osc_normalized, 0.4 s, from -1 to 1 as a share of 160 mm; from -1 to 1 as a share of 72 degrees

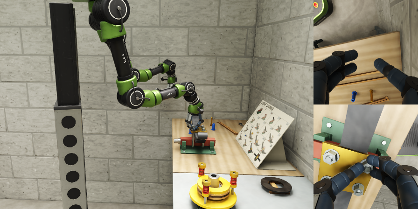R 547 -66 982, -5 0 -100, -100 -6 5, 5, tips 0 -11 144, 12 10 146, -12 13 146. L 604 482 1068, -2 -3 -100, 61 79 -3, 25, tips 0 22 146, 12 -21 146, -12 -21 146. Base. Camera -45 -1309 1435, 28 93 -23, 96 -28 1

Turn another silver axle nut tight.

[0.001, -0.003, 0.001, 0.000, -0.005, -0.316, 1.00, 0.000, 0.000, 0.000, 0.000, 0.000, 0.000, 0.000, -0.002, -0.010, 0.002, 0.000, -0.001, 0.000, 0.000, 0.000, 0.60, 0.000, 0.000, 0.000, 0.000, 0.000, 0.000, 0.000, 0.000, 0.000, 0.000, 0.000, 0.000]
